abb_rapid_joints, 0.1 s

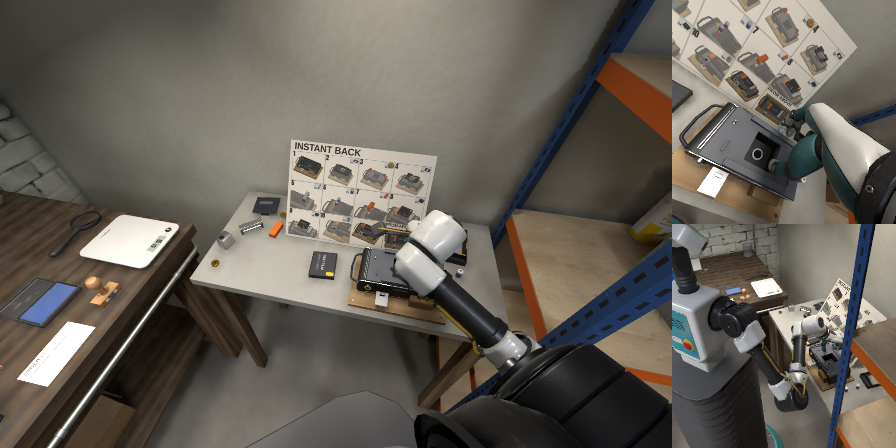R joints -11 38 129 6 -91 56, 369 -391 985, 1 -2 -100, 79 -61 2, 46, tips 15 15 124, 24 75 125, 6 78 125, -10 41 66, -21 39 60. Torso joints 433. Base. Head -26 46. Camera 64 -40 1537, 63 -30 -72, -44 -90 0
MoveAbsJ [-10.5,37.7,129.4,6.5,-90.7,55.8], vmax, fine, tool0;
g_MoveTo 46.0;
Set_thumb [15.3,15.5,124.5];
Set_index [23.7,74.8,125.4];
Set_middle [6.1,78.2,125.4];
Set_ring [-9.6,40.6,66.2];
Set_little [-21.1,38.8,59.6];
Set_torso [432.6];
Set_base [0.0,0.0,0.0];
Set_head [-25.8,45.7];

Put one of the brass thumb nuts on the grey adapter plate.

g_MoveTo 35.1;
Set_thumb [15.3,21.0,124.5];
Set_index [23.7,70.7,125.4];
Set_middle [6.1,72.5,125.3];
Set_ring [-9.6,40.7,66.1];
Set_little [-20.9,38.7,60.0];
